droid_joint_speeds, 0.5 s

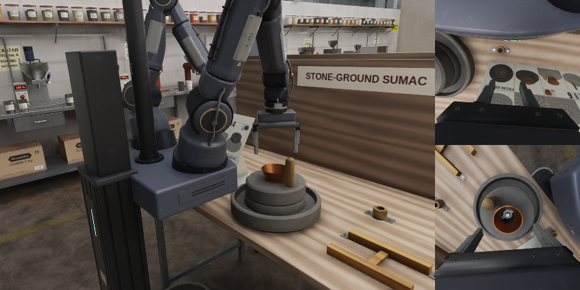R joints 24 10 24 137 -39 40 -19, 288 -232 214, 1 0 -100, -77 64 0, 110. L joints -55 32 -22 134 -11 29 44, 271 58 191, 0 0 -100, 0 100 0, 52. Torso joints 578. Base. Camera -425 -869 521, 58 76 -29, 79 -62 -4

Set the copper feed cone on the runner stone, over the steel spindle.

[-0.17, -0.04, 0.15, -0.26, 0.23, 0.35, 0.03, 0.00, 0.00, 0.00, 0.00, 0.00, 0.00, 0.00, 0.00, 0.53, 0.000, 0.000, 0.000, 0.000]
